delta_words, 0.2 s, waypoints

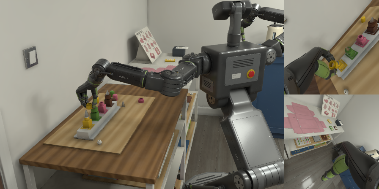R 613 393 1925, 0 100 0, -34 0 94, 96, tips 15 -12 123, 21 106 124, 4 106 125, -13 107 122, -28 104 102. L -259 539 1263, 0 100 0, 84 0 -55, 27, tips 15 -26 124, 24 -67 125, 6 -68 125, -10 -42 56, -22 -42 51. Base. Camera 707, -1 36 93, 100 3 0

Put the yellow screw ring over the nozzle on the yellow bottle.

R right 0 tipaway 0 L left 5 up 3 away 3 ccw 22 close 15t502479493i498511497m500510497r500500500l500500500 B500500500
